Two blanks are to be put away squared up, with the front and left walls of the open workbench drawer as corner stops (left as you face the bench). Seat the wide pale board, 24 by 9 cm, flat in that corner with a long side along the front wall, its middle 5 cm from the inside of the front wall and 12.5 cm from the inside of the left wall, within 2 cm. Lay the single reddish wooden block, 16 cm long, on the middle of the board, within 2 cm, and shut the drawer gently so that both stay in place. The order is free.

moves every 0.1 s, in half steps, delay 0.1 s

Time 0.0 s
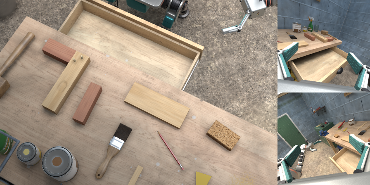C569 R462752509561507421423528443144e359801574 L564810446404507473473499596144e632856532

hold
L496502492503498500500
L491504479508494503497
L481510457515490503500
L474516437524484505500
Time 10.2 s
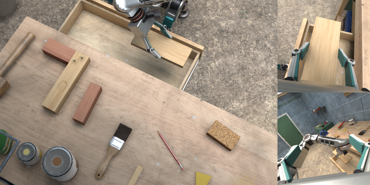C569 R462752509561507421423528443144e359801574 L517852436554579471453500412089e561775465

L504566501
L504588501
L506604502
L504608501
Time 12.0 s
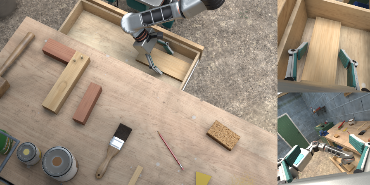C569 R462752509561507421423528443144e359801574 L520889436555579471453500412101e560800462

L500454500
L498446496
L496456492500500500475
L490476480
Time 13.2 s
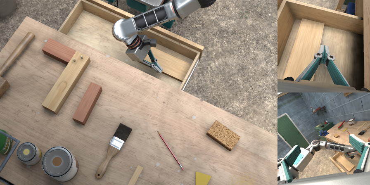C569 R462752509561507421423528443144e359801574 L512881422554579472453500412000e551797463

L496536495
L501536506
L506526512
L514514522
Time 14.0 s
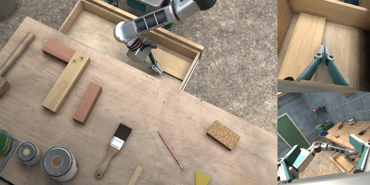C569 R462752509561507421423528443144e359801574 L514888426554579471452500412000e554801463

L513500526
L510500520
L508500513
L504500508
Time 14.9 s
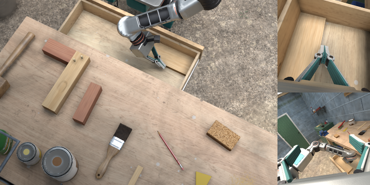C569 R462752509561507421423528443144e359801574 L517888431554579471453500412000e556800462

L491428489500506500500
L483406486498512499510
L474394481498524499500
L464392482497536498518
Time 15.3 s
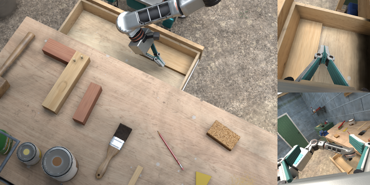C569 R462752509561507421423528443144e359801574 L515875429553579468449499414007e557789463

L460392481496542499500
L457392481496544499507
L458394480497544498500
L455396477497546498508
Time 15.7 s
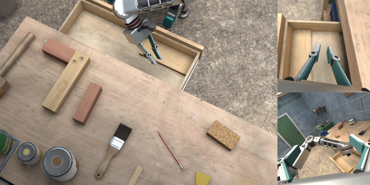C569 R462752509561507421423528443144e359801574 L507856426543578454428498430025e559776465

L450408474497546498500
L443418467496546499507
L436436459496544499500
L428448449496544499508
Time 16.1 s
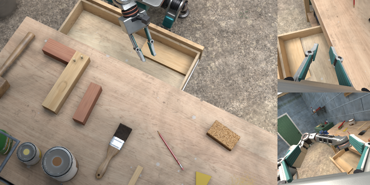C569 R462752509561507421423528443144e359801574 L498839421529576442411498454041e561768467

L420466440496544499500
L414478434494546498507
L410488431494546498500
L406492428496546499507
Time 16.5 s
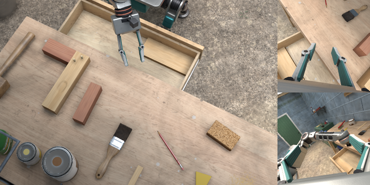C569 R462752509561507421423528443144e359801574 L482833408510574434401498483056e557770467

L405492427494546501500
L407494427494546501508
L406496428494546501500
L406496428494546501506
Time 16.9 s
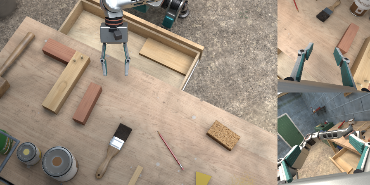C569 R462752509561507421423528443144e359801574 L467831397494573432400499508072e550777466

L410496431494544501500
L416496435494542501500
L434496448497534500503
L452498464497524500500
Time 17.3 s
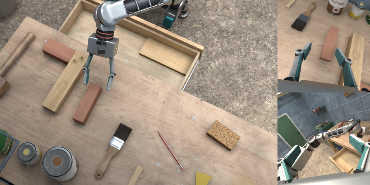C569 R462752509561507421423528443144e359801574 L451830385477571434406500534081e540784467

L475498480
hold
L498500499499502502500
L500502500
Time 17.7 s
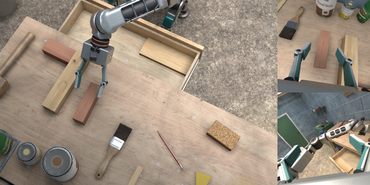C569 R462752509561507421423528443144e359801574 L446830381472571435409500541081e537785467

hold
L498504499
L498514496
L497530490
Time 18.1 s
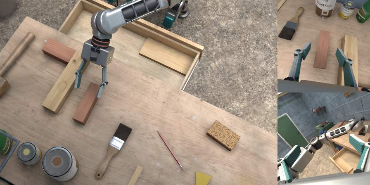C569 R462752509561507421423528443144e359801574 L446831381471571435409500541081e537786467

L496548485500498500500
L494558481500498500493
L493552483
L494542488499500502482
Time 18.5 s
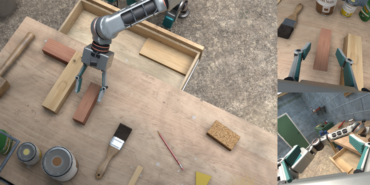C569 R462752509561507421423528443144e359801574 L445839378472571436409500540076e534791467

L497530490
L499526494
hold
hold
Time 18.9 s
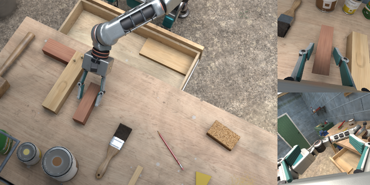C569 R462752509561507421423528443144e359801574 L445845377471570435409500541063e533795468

hold
L500500500500500500460
L500502500501500498460
L500502500501500498460
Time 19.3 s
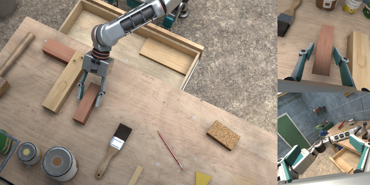C569 R462752509561507421423528443144e359801574 L445845377471571435409500541044e533795468

L500500500500500500460
L500500500500500500490
L500500500500500500490
L500500500500500500490
hold
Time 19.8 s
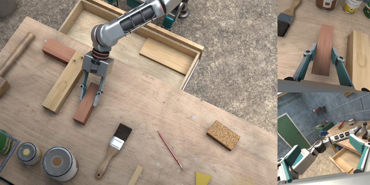C569 R462752509561507421423528443144e359801574 L445845377471571435409500541044e533795468

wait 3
L500482500
L500464500
L505438503
L513426509500502500500
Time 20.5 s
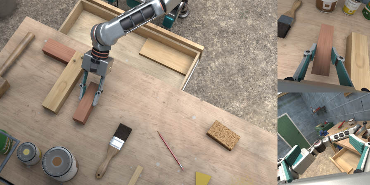C569 R462752509561507421423528443144e359801574 L445838377471571435409500541044e533792468

L528438520500514500500
L542462527500528500500
L557486538500538500500
L564496545500544500500
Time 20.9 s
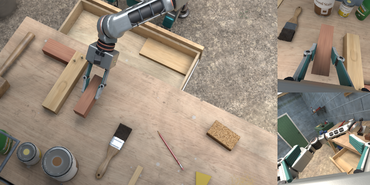C569 R462752509561507421423528443144e359801574 L451832381463571440415500552044e548787464

L569498552500546500500
L570500553502546501500
L572500551502544501500
L572502551502544501500
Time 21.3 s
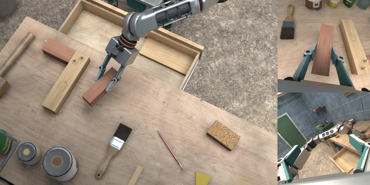C569 R462752509561507421423528443144e359801574 L464832390448571452432500574044e572789463

L570500550500544500500
L572502551500546500500
L572500551500546500500
L572500551502546501500
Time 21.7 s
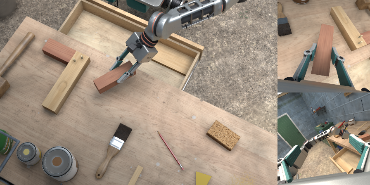C569 R462752509561507421423528443144e359801574 L478832401436571470458500591044e589793466

L572500551502544501500
L572502551500544500500
L572502551500546500500
L570502553500546500500
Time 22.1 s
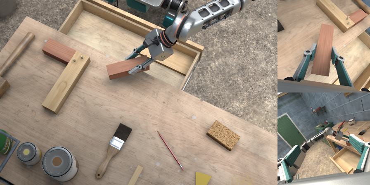C569 R462752509561507421423528443144e359801574 L491832410430571489484500599044e601795470

L572500551502546501500
L573500552502544501500
L573500552500544500500
L573502552500544500500e528494515
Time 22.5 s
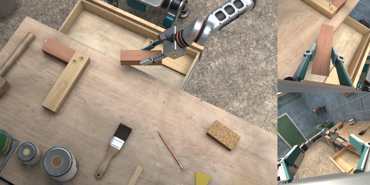C569 R462752509561507421423528443144e359801574 L504832419430571508512500599044e608797473

L572500551500546500500
L573502549503546500500
L568508549503544500500
L564520548500540500500
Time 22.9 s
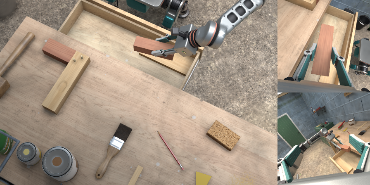C569 R462752509561507421423528443144e359801574 L517833428435571527538500592044e612796475

L552548547500528500500
L540570543
L526572533
L515556520
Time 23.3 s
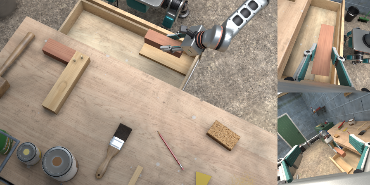C569 R462752509561507421423528443144e359801574 L523845435437571533546500589044e617799479

L507530510
hold
hold
hold
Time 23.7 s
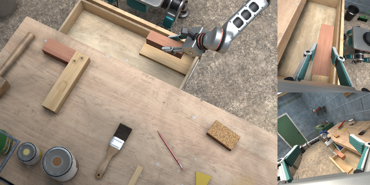C569 R462752509561507421423528443144e359801574 L524847436437571533546500589044e618800480

L502512501
L504530505
L506560509500502500500
L507580510
L509590511
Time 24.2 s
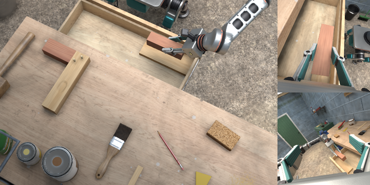C569 R462752509561507421423528443144e359801574 L525854437438571533547500588044e619803480

L509588511e504520505
L508578513502500501500e502516504
L508568513
L506558512
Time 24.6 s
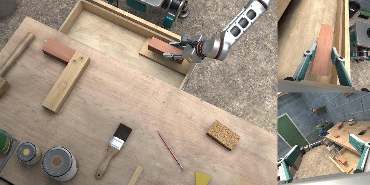C569 R462752509561507421423528443144e359801574 L526870439437570534547500588044e619807481

L506546509
L504534505
L502522504
L502514501
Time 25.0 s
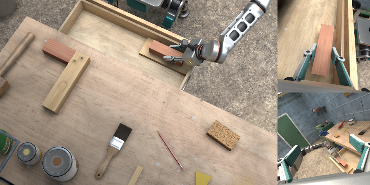C569 R462752509561507421423528443144e359801574 L527879441438570534547499588044e619809481

L500506500498500499510
hold
hold
hold
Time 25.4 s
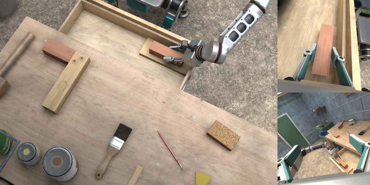C569 R462752509561507421423528443144e359801574 L527879441438571533547500588053e619809481

hold
hold
L500484500
L500466500
L500436497
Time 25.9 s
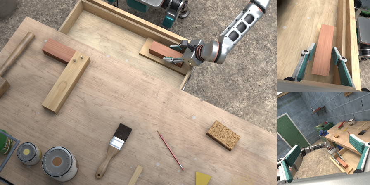C569 R462752509561507421423528443144e359801574 L527878441438571534547500588054e620808481

L500412497
L500394503
L504392515502498501479
L515422548502488501500
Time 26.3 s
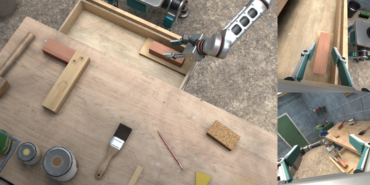C569 R462752509561507421423528443144e359801574 L527860441438571533547500588054e623804483

L527460583502478501462
L535490606500472500500
L538504613500468500466
L535522606502466501500
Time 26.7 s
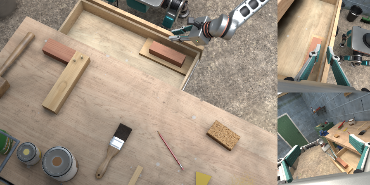C569 R462752509561507421423528443144e359801574 L532855455434571524535500594012e638800499

L530542593502466501500e567484606
L519566560502468501500e541494573
L506582526502472501500
L499574502502478501500
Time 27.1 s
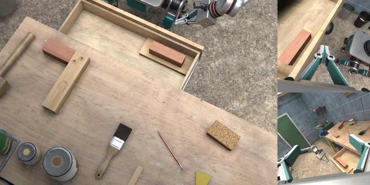C569 R462752510561507421423528443144e359801574 L536863470430571510514500599000e647798514

L498558496500486500500
L500530497
L500512500500498500500
hold
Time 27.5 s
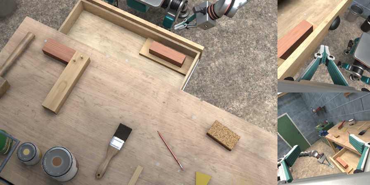C569 R462752509561507421423528443144e359801574 L536873469429570504506500600000e647799514

hold
hold
L493500490
L488500479
L482502470
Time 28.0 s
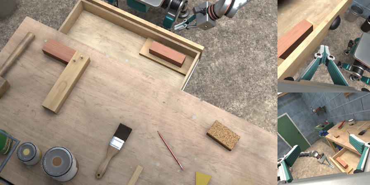C569 R462752509561507421423528443144e359801574 L535873468429570504506500600000e646799512

L483502466498498499500
L480502463499494502500
L478504455499490504500
L468508438497482510500
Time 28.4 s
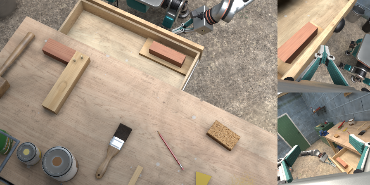C569 R462751510561507421423528443144e359801574 L532873462428570503503500600000e643800507

L460512422498478513500
L456516414498474516500
L457516413498474516500
L457516413497474518500
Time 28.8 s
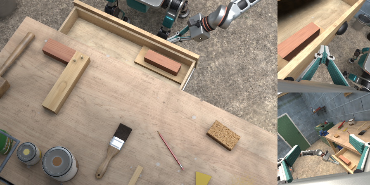C569 R462752510561507421423528443144e359801574 L524875448423563492489500599000e638803500

L458514414496474517500
L458514414496474517500
L457514415497476515500
L456514414497476515500e457524457
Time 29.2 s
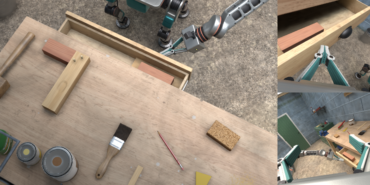C569 R462752510561507421423528443144e359801574 L517878433419555478473500596000e632808493

L454514416495476514500e454526457
L454514416494476515500e455530460
L456514417494476515500e454540465
L458514421495478514500e453546469
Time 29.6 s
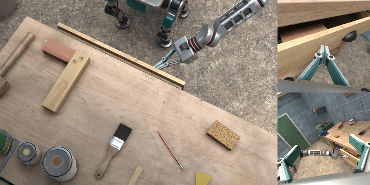C569 R462752510561507421423528443144e359801574 L510880420419547466461500592000e624813485

L459512424495480511500
L464508433
L469504441498494503500
L474502450
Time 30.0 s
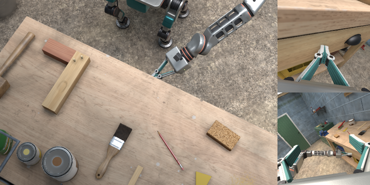C569 R462752510561507421423528443144e359801574 L502881406420541456452500588000e616819481

L479502460
L487502474
hold
hold
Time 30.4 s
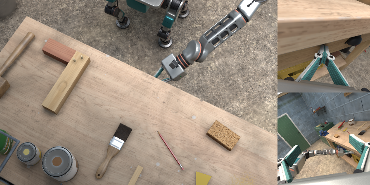C569 R462752509561507421423528443144e359801574 L499882400420541456451500587000e612822479

L499498502
hold
hold
L497500498
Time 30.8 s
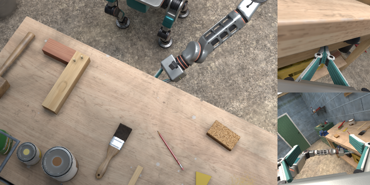C569 R462752509561507421423528443144e359801574 L499882400420541455451500587000e611822479

L496500492
L494500488
L494502488
L494500488
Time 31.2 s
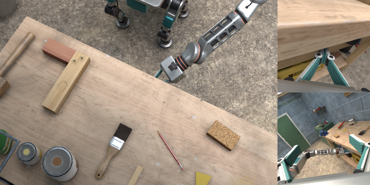C569 R462752509561507421423528443144e359801574 L498882399420541456451500587000e610822478

L494500488
L493500485
L491500481
L498502499
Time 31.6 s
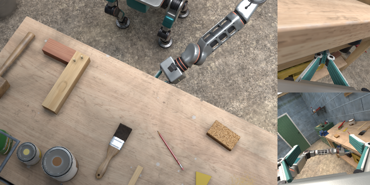C569 R462751510561507421423528443144e359801574 L498882398420541456452500588000e609823478

L498500499
hold
hold
hold
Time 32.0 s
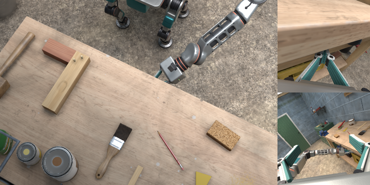C569 R462752509561507421423528443144e359801574 L498882399420541456451500587000e610823478

hold
L505500511
L514500525
L528500550
L537498568500500500510
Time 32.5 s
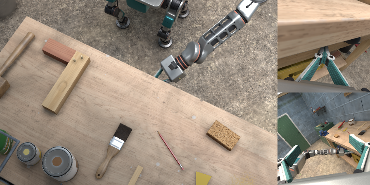C569 R462752509561507421423528443144e359801574 L501882404421541455451501587000e613821479

L544494586500500500509
L545492591501502498540
L537488578505508493540
L527486559507512490540
